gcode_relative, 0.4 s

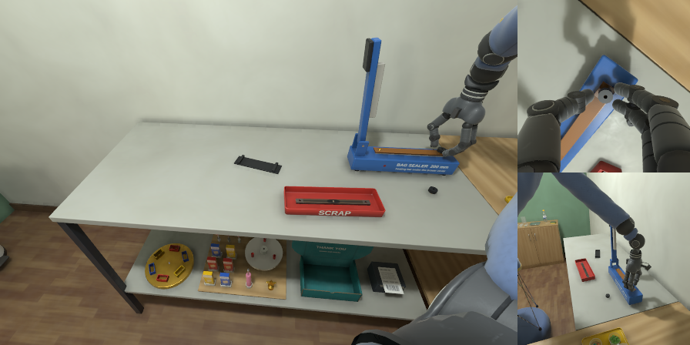R 501 -930 100, 0 -1 -100, -100 -2 0, 31, tips 0 -27 176, 15 26 178, -15 26 178. Camera 130 -45 591, 69 -32 -65, -42 -91 0

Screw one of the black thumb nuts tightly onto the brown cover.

G91 G1 X-1.2 Y1.5 Z-1.2 A0.1 B0.4 C46.2 S19.0
M100 (thumb) 0.0 5.3 0.0
M100 (index) 0.0 -5.1 0.0
M100 (middle) 0.0 -5.1 0.0
